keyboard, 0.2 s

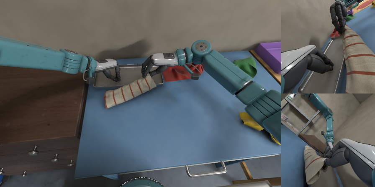R 20 400 381, -61 79 -6, -79 -61 -4, 0, tips 13 40 125, 18 51 125, 4 48 126. L -110 460 416, 26 97 3, -65 20 -73, 0, tips 13 -41 124, 22 -50 125, 4 -49 125. Base. Head -6 54. Camera 1261, 0 81 58, 100 0 0

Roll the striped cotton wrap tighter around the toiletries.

R> s1 L> d1 r1 w1
